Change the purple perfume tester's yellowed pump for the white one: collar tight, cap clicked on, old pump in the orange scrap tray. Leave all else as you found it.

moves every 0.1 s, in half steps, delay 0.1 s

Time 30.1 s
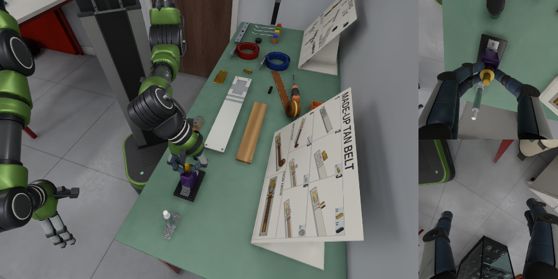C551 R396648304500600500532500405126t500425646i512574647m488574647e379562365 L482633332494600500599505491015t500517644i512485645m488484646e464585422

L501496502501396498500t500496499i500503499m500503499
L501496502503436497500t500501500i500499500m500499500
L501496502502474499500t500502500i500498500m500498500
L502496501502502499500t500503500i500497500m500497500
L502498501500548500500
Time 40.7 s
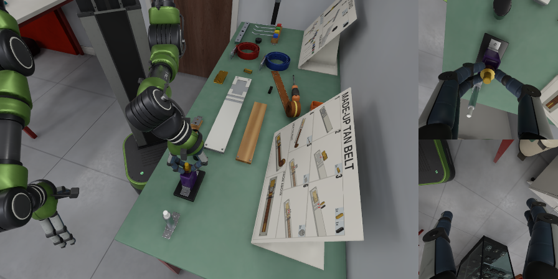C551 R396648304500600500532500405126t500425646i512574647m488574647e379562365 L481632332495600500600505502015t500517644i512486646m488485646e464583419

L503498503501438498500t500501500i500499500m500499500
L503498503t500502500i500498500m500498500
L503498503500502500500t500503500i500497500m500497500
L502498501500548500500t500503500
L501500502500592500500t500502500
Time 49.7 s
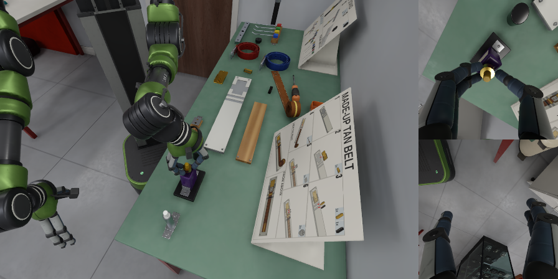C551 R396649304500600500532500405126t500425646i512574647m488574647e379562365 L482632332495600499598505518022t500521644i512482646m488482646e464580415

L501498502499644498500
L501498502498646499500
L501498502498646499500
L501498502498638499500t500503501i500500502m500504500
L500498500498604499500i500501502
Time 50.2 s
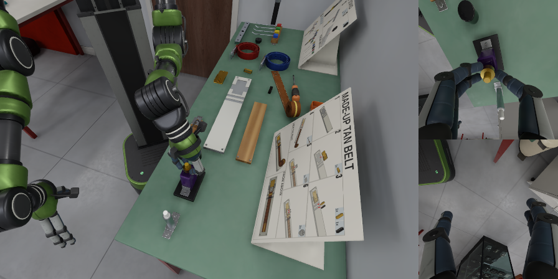C551 R396648304500600500532500405126t500425646i512574647m488574647e379562365 L481632332497600504568505427021t500520644i512483645m488482646e465588427

L502498499496562499500t500503501m500503500
L502498499498526501500t500501501i500499500m500501500
L502498501498496501500t500493498i500504498m500506498
L503498503500452500500t500486495i500510496m500511496
L501498504500408500500t500482493i500513495m500515494
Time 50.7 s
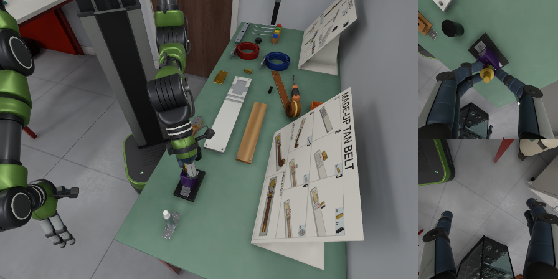C551 R396648304500600500532500405126t500425646i512574647m488574647e379562365 L481632332498600504545504411017t500518644i512484646m488484647e467590431

L503498503500376500500
L503496503499360498500t500490497i500507498m500511496
L503496503499356498500t500489497i500508498m500512496
L501496504499354498500t500487495i500510497m500513495
L501496504499354498500t500485494i500511496m500515494
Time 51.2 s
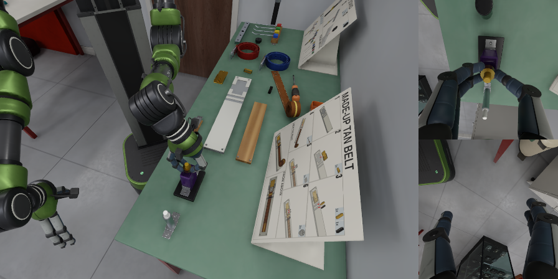C551 R396649304500600500532500405126t500425646i512574647m488574647e379562365 L481632332495600501596505472015t500518644i512486646m488485646e465586424

L501496504501360498500t500489496i500508497m500511496
L503496503501396498500t500496499i500503499m500504499
L503496503501438498500t500501500i500499500m500499500
L503498503501472498500t500502500i500498500m500498500
Lt500504500i500497500m500497500
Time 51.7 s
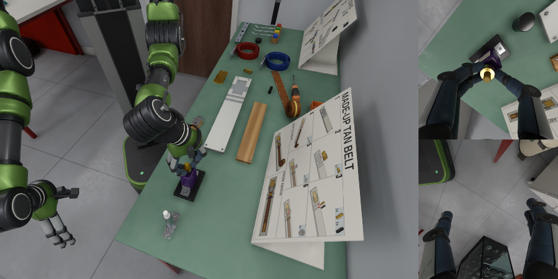C551 R396649304500600500532500405126t500425646i512574647m488574647e379562365 L481632332497600498589504546018t500519644i512484646m488483647e465578412

L502498501500496500500
Lt500502500i500498500
L501498502t500499500
hold
hold
hold
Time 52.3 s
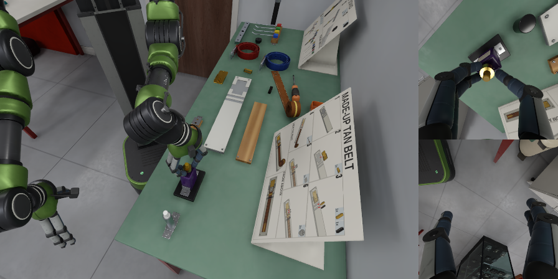C551 R396648304500600500532500405126t500425646i512574647m488574647e379562365 L482632332497600498588504548022t500520644i512481646m488481647e465577412

L499500504
hold
Li500498500m500497500
Lt500502501
Li500497500m500497500
Lt500503501
hold
L501498502500526500500m500499500
L501498502500570500500
L500500500500610500500
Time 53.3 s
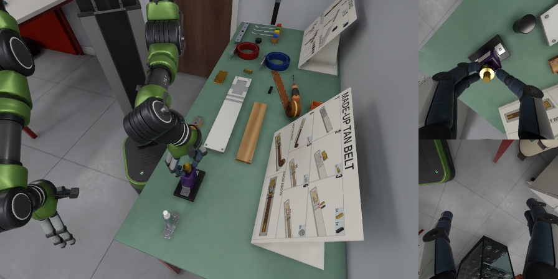C551 R396649304500600500532500405126t500425646i512574647m488574647e379562365 L482632332496600498589504545028t500523645i512478646m488478647e465578412

L500498500498634501500
L501498502498644501500
L501498502498646499500
L501498502498648499500
L501498502498648499500
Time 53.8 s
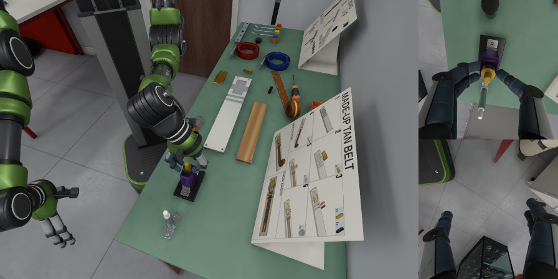C551 R396648304500600500532500405126t500425646i512574647m488574647e379562365 L481632332495600502592506461029t500523645i512478646m488477647e465586424

L502496499498624499500t500496501i500504501m500506500
L502496499496584499500
Lt500495500i500504500
L501498502498514501500t500495500i500505500m500504500
L501500504500476500500t500493497i500505498m500505498
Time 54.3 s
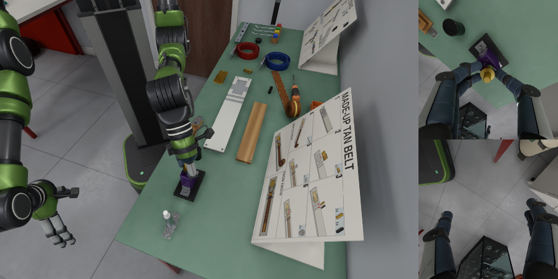C551 R396648304500600500532500405126t500425646i512574647m488574647e379562365 L481632332498600504540504408021t500520646i512481647m488482647e467590431

L501500504500430500500t500488495i500509497m500510496
L501498504500390500500t500488495i500508497
L501498504500366500500
L501496504499356498500t500486494i500508497m500511496
L501496504499354498500t500484494i500510497m500512496
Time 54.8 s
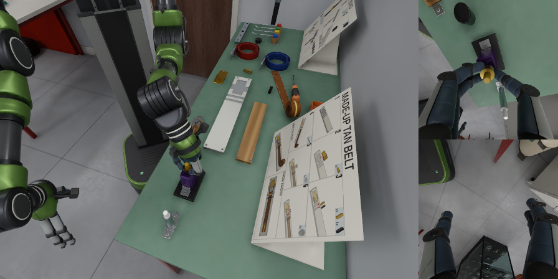C551 R396649304500600500532500405126t500425646i512574647m488574647e379562365 L481632332496600503577505436016t500517645i512485646m488484646e465588427

L501496504499354496500t500483493i500511496m500513495
L499496504501354498500
L499496504501376498500t500491497i500506498m500507498
L501496504501416498500t500501500i500501500m500501500
L501496504501456498500t500502500i500498500m500498500
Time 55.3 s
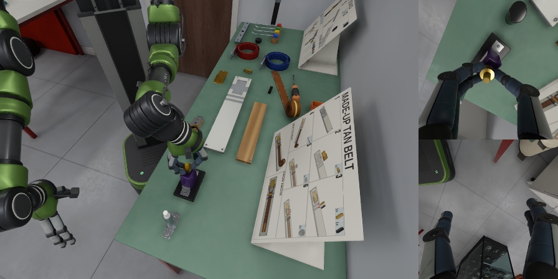C551 R396649304500600500532500405126t500425646i512574647m488574647e379562365 L481632332496600498593505535015t500517645i512485646m488484646e465579414

L501496502502486499500t500503500i500497500m500497500
L501498502500522500500t500503500i500496500m500496500
L501498502500570500500t500503500
L501500502500610500500t500501500i500497500m500497500
L501498502500634500500t500501500i500497500m500498500
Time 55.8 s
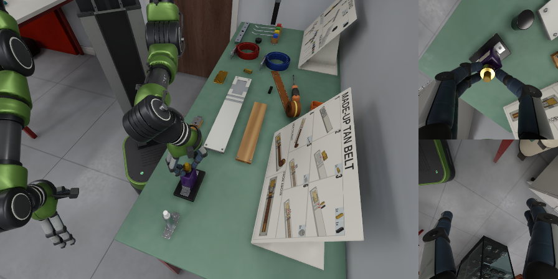C551 R396649304500600500532500405126t500425646i512574647m488574647e379562365 L481632332496600499596504527024t500522645i512481646m488480647e464581416

L501498502500642500500t500501500m500498500
L501498502499644498500t500502500
L501498502498644499500
L501498502498644499500
L502496499496622499500t500496500i500504500m500505500
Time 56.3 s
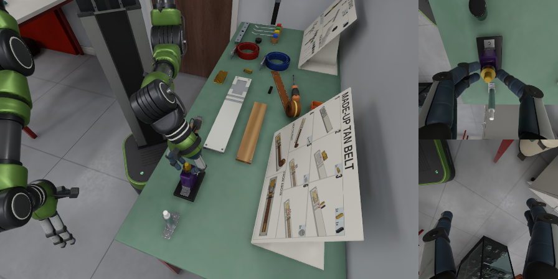C551 R396648304500600500532500405126t500425646i512574647m488574647e379562365 L481632332496600504582505442028t500523645i512478646m488478647e465587426

L502496499496584499500
Li500504500m500505500
L501498502498514501500t500496500i500504500m500505500
L501500502500476500500t500496500i500504500
L501500504500428500500t500495498i500504499m500505498
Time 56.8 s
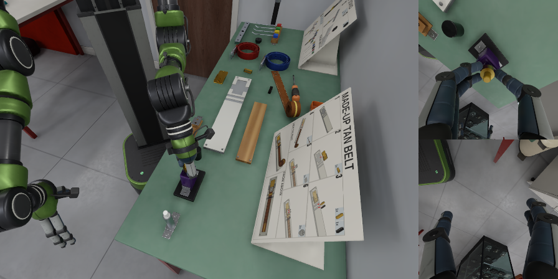C551 R396648304500600500532500405126t500425646i512574647m488574647e379562365 L481632332499600504538504408020t500519645i512482646m488483647e467590431

L501500504500390500500t500489495i500508497m500510496
L501498504500366500500t500486494i500509496m500512495
L501498504499358498500t500485493i500509496
L501496504499354498500t500484493i500510496m500513495
L501496504499354498500t500484493
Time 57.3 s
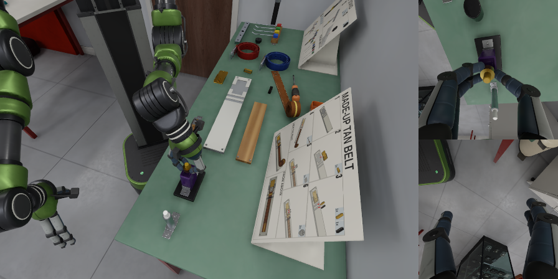C551 R396649304500600500532500405126t500425646i512574647m488574647e379562365 L481632332495600502588505453015t500517644i512485645m488485646e465587425

L501496504501354498500
L501496504501376498500t500492497i500505498m500507497
L501496504501416498500t500501500i500501500m500501500
Lt500502500i500499500m500499500
L501496502502486499500t500503500i500498500m500497500
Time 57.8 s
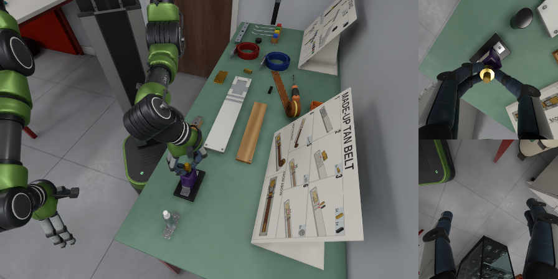C551 R396649304500600500532500405126t500425646i512574647m488574647e379562365 L481632332496600498590504543017t500518644i512485646m488484646e465578413

L501496502500524500500t500502500i500497500m500497500
L501498502500570500500
L501500502500610500500
L501498502500634500500i500498500m500497500
L501498502500642500500t500501501i500497501
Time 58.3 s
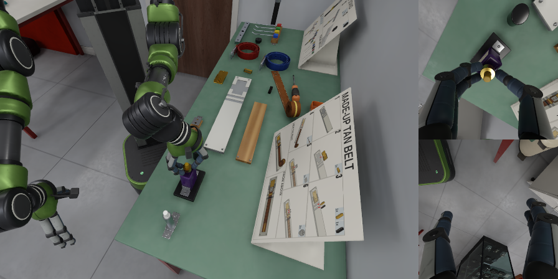C551 R396649304500600500532500405126t500425646i512574647m488574647e379562365 L481632332496600499598505518022t500521644i512482646m488481646e464581416

L501498502499644498500t500502501
L501498502498646499500
L501498502498646499500m500499500
L502498499496622499500t500496500i500505500m500504500
L502496499496582499500
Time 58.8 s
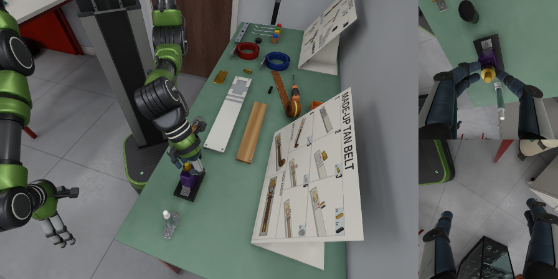C551 R396648304500600500532500405126t500425646i512574647m488574647e379562365 L481632332497600504568506427027t500522645i512479647m488478646e466588428

L502498499498544501500
L501498502498518501500t500501500i500503500m500504500
Lt500497499i500502499m500502499
Lt500491497i500507498m500506498
Lt500490496i500508497m500506497
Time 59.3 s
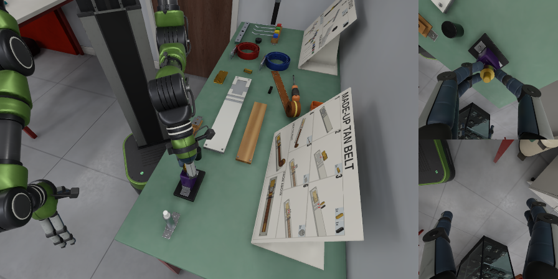C551 R396648304500600500532500405126t500425646i512574647m488574647e379562365 L481632332498600504537504407019t500520645i512483647m488483646e467590431

Lt500489496i500509497m500507497
L501498502500492500500t500489496m500508498
L499498504500454500500t500488496i500510496m500509497
L499496504500410500500
L501498504500376500500i500510496m500510497
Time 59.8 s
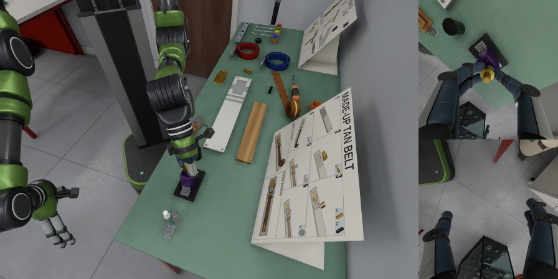C551 R396648304500600500532500405126t500425646i512574647m488574647e379562365 L481632332498600504548504413015t500517644i512485646m488484646e467590431

L501498504500360500500t500486494i500511496
L501498504499352498500t500484493i500512495m500511496
L501496504501350498500t500483493i500513495m500512495
L501496504501350498500
L501496504501358498500
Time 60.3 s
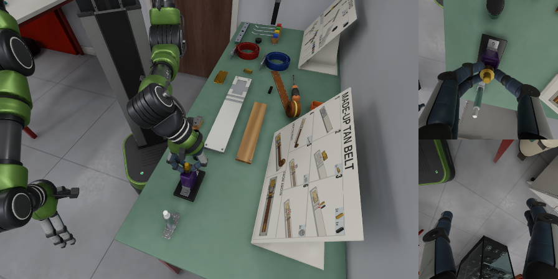C551 R396648304500600500532500405126t500425646i512574647m488574647e379562365 L481632332494600500599506491015t500517644i512485646m488485646e464585422

L501492504501398498500
L501490504501442498500
L501490502
hold
hold
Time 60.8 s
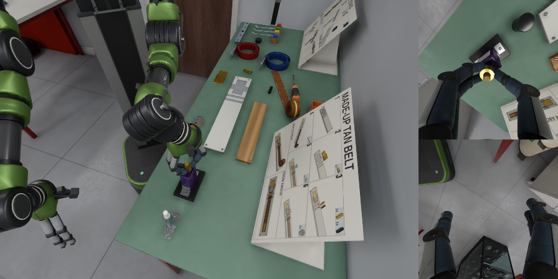C551 R396649304500600500532500405126t500425646i512574647m488574647e379562365 L481631332497600498590504544014t500516644i512485646m488484646e465578413

hold
hold
hold
L501492502500502500500
L501484502500504500500
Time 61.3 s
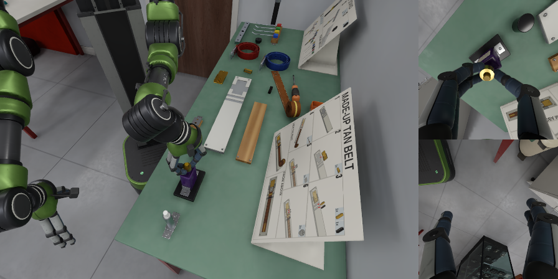C551 R396649304500600500532500405126t500425646i512574647m488574647e379562365 L481631332496600498589504545014t500516644i512485646m488484646e465578413

L501470502500508500500
L501458504500510500500
L503444503500514500500
L511438503500516500500
L533454499500516500500
